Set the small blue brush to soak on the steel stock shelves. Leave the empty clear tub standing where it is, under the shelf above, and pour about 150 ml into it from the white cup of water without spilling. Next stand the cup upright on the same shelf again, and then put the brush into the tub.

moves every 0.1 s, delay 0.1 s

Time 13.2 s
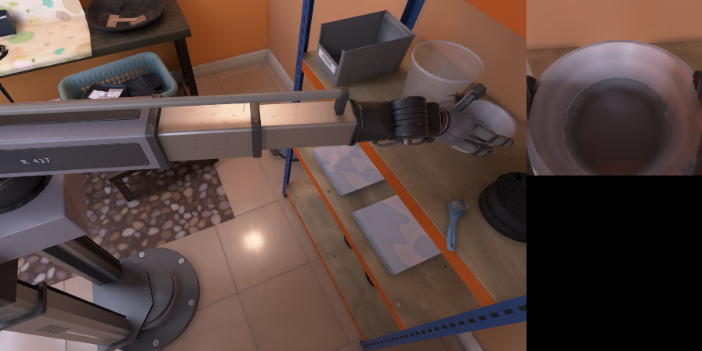C557 R619619362587538531533500406126t518427647i518570648m482558648r482445648e541594341

R500474500e499478500
R500476500e500478500
R500475500e499478500
R500475500e499478500
R500475500e499479500
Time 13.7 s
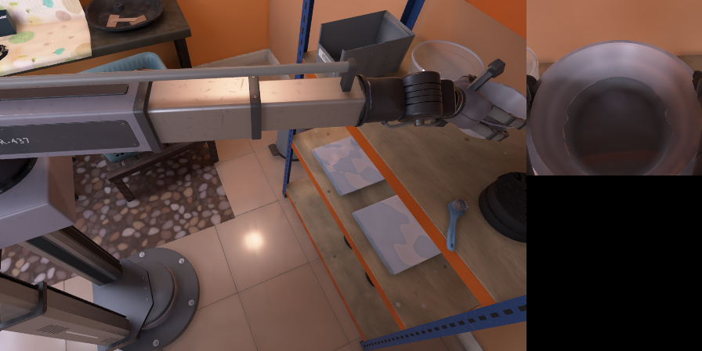C557 R619607362587538531533500406126t519427647i518570648m482558648r482445648e541582341

R500476500e499479500
R499478500e500478501
R499483500e501480501
R500489500e501487501
hold
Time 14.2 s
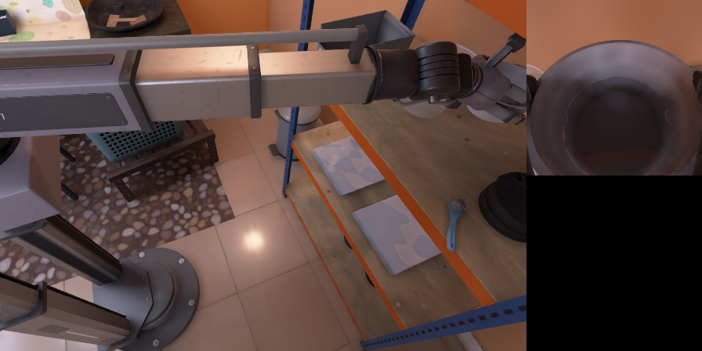C557 R619596362586540530533500406126t519427647i518570648m482558648r482445648e541571342

hold
hold
hold
R498500503499501499500
R497500508498501499500
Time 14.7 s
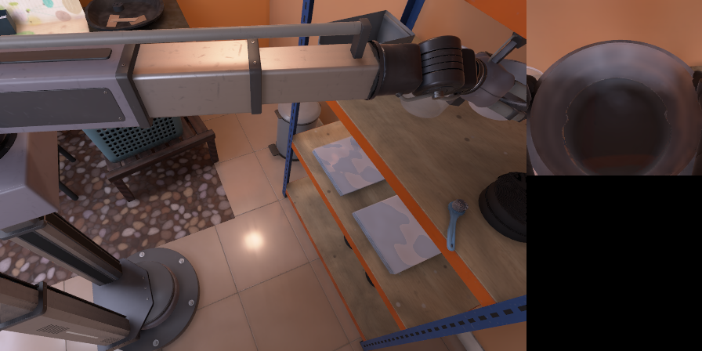C557 R619596362587540530533500406126t519427647i518570648m482558648r482445648e541571342

R495500516496500498500
R493500523495501498500
R491499532493501497500
R490499538491501497500
R491500541490501497500
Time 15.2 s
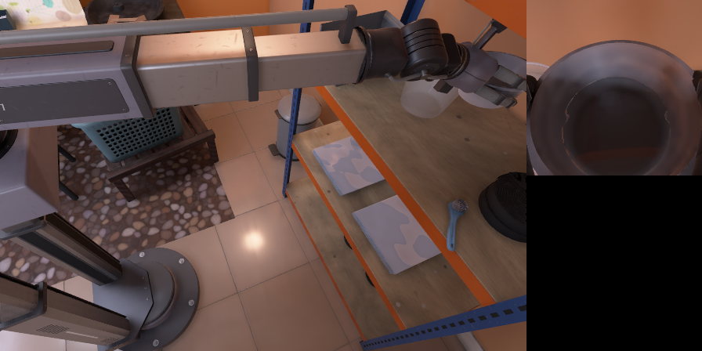C557 R616596374588540525531489406126t519427647i518570648m482558648r482445648e536571358

R493500539490501497500
R497501532491501499500t500511503i500488503m500487501r500512500
R500504527492501500500
R502507525491500502500
R503510525490500504500t499511502i500487503r500512500
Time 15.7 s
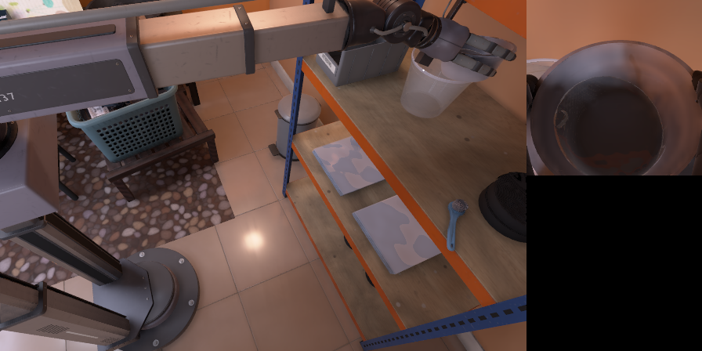C557 R615597393589542516529472409124t519429647i518569648m482558648r482445647e536571378

R505513523489501505500
R506514519488501506500t499510501m500486500r500513500
R505511515489500505500t499508501i500488502m500486500r500515500
R503508510491500503500
R501504505492500502500t499508501i500487501m500485500r500517500
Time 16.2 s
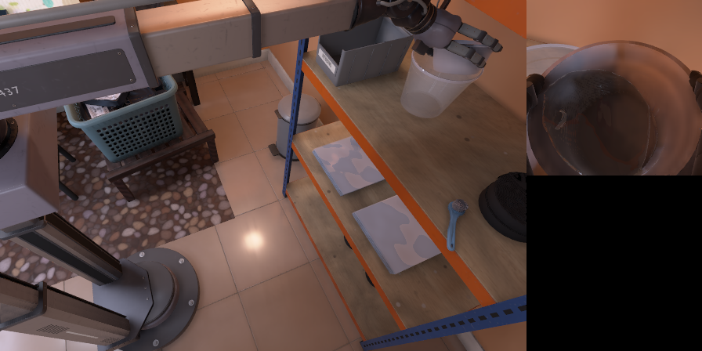C557 R617603403585552505532457416116t519434647i518566648m482557647r482444647e542571392

R501502503493500501500
R501500502493500501500t499509501i500487502m500484500r500517500
R500501501493500500500
R500500501494499500500t499510501i500487502m500483500r500518500
R500500501494499500500
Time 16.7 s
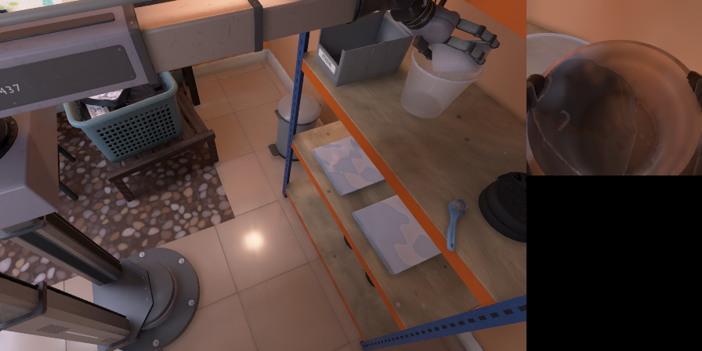C557 R618604404584554498533446422113t519435647i518564647m482556647r482444647e543571396

R500501502493500501500
R500501502493500501500
R500500502494500500500
R499500502494500500500
R500500502494500501500t499510502i500487502m500483500r500519500
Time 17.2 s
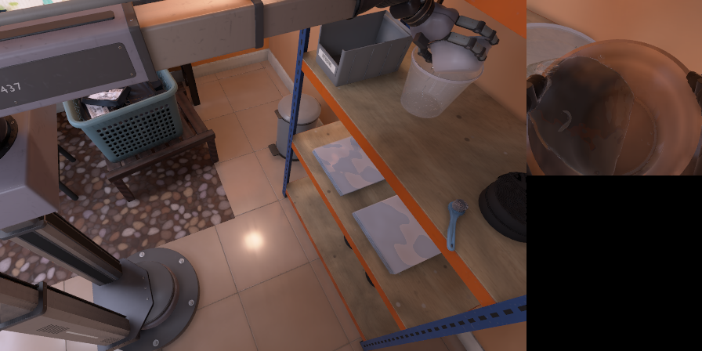C557 R618605405584554492534437430112t519436646i518563647m482556647r482444647e543571401

R500500502494500501500
R500499502493500500500
R500499502493500500500
R500500503494500501500
R500500503494500501500
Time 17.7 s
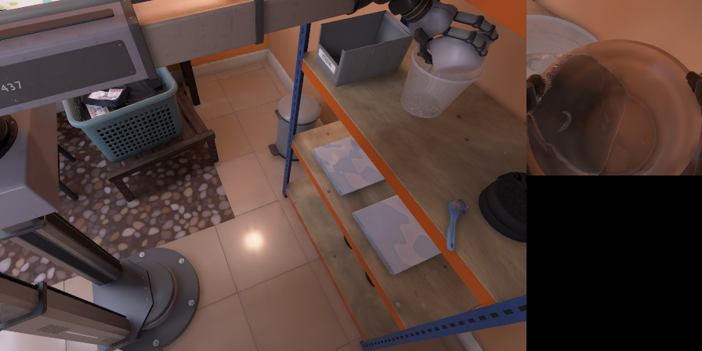C557 R618604406583554485535430438111t519436646i518563647m482556646r482445647e544571405

R500499502493501501500
R500498502493500500500
R500498503494500500500
R500499503494500501500
R500499503494500501500
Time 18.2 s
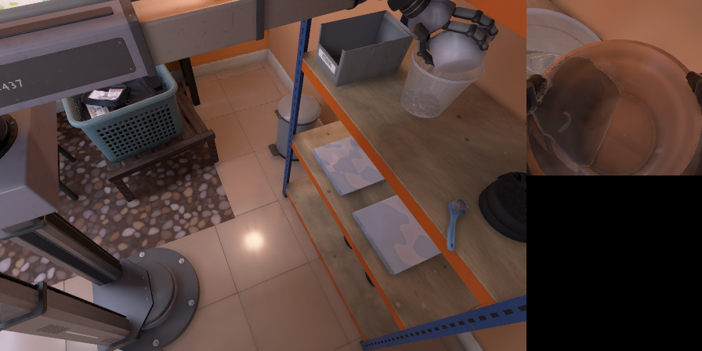C557 R618604407582553478536423447111t519436646i518563647m482556646r482445647e545571410

R500499502495500500500
R500499501497500500500
hold
hold
hold
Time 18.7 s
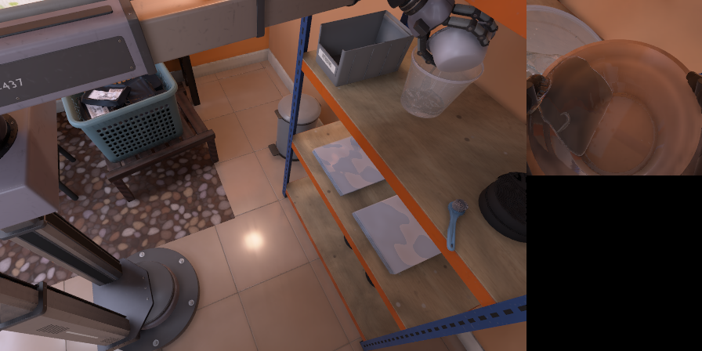C557 R618603407581552475537420452111t519436646i518563647m482556646r482445647e546571412

hold
hold
hold
hold
hold
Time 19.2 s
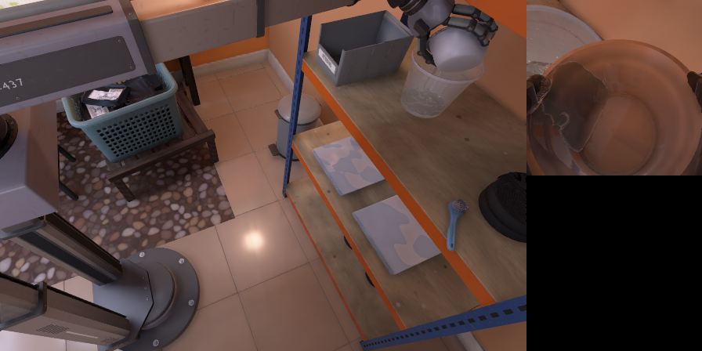C557 R618603407581552475537420452111t519436646i518563647m482556646r482445647e546571412

hold
R500501499503500500500
R500502497507500499500
R499502495512500498500
R499502494515500498500
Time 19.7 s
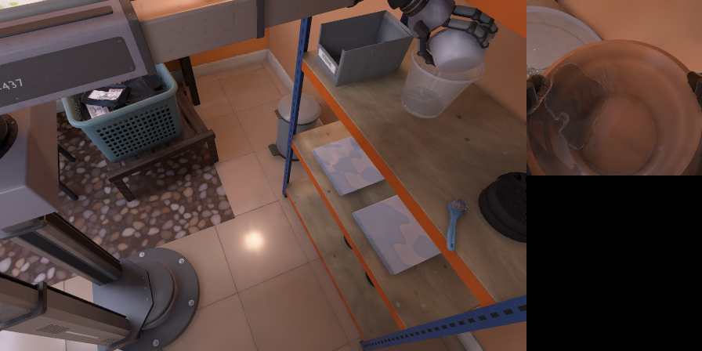C557 R618604407582553479536424446111t519436646i518563647m482556646r482445647e545571408

R499502494516500498500
R500502494517500499500
R499501495517500499500
R499499495516500499500
R499498495516500498500
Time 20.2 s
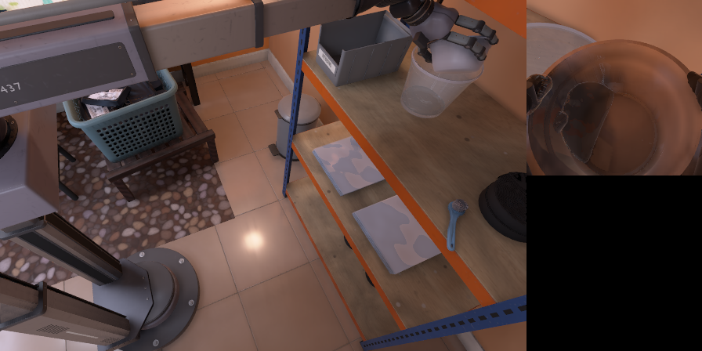C557 R618605404584555495533443425111t519436646i518563647m482556646r482445647e543571397

R498496494517500498500
R495491488516501496500
R492485481514502493500
R491483473514502493500
R493484466514503494500
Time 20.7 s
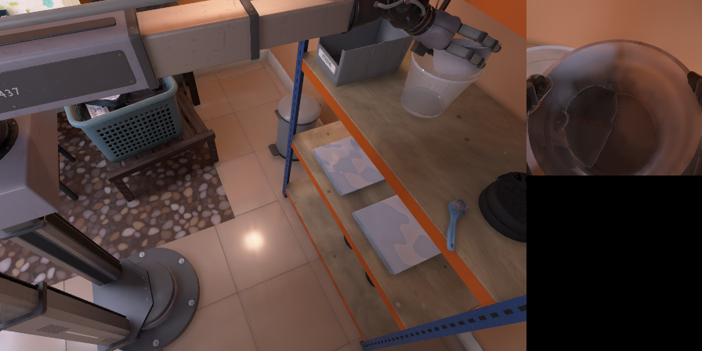C557 R615600398588546509527464411111t519436646i518563647m482556646r482445647e536571382

R497488461514504496500
R502493457514505498500
R507498456513506500500
R511500457511506501500
R511500462510505501500
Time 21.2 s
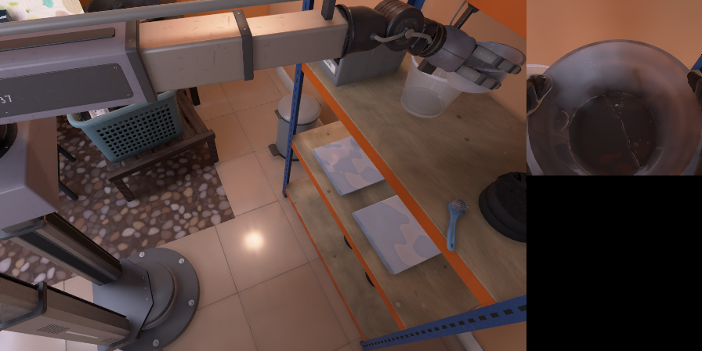C557 R615595375591539512518488402111t519436646i518563647m482556646r482445647e535571361

R510500469509504501500
R507500478506503500500
R504500488503502500500
R502500495
R501499499
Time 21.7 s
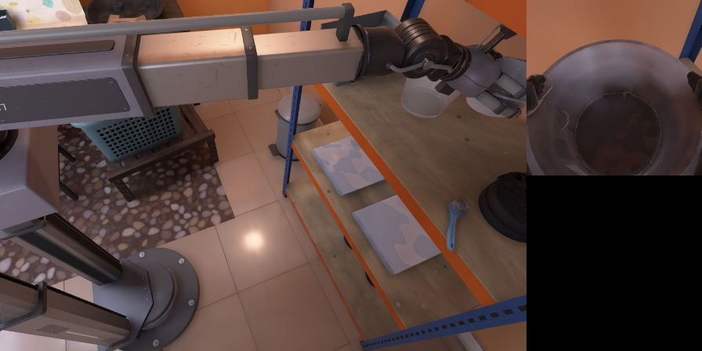C557 R619595362592538511512500401112t519436646i518563647m482556646r482445647e538571352

hold
hold
hold
hold
hold
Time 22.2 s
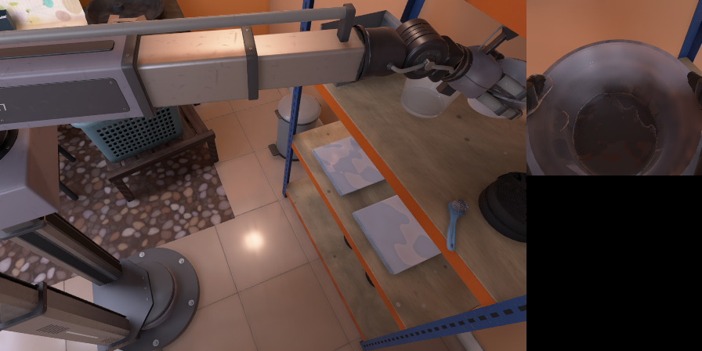C557 R619595362592539511512500401112t519436646i518563647m482556646r482445647e538571352

hold
hold
hold
hold
hold
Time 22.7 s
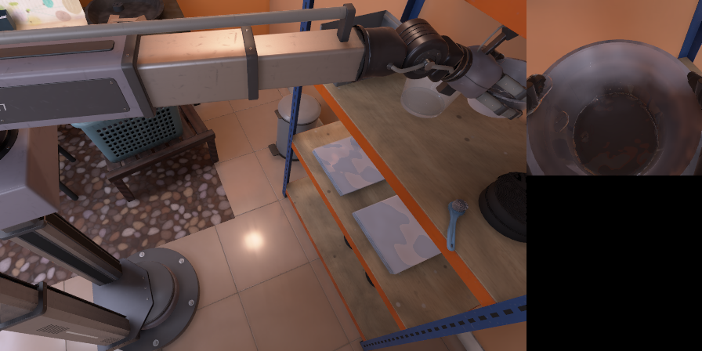C557 R619595362592539511512500401112t519436646i518563647m482556646r482445647e538571352

hold
hold
hold
hold
hold
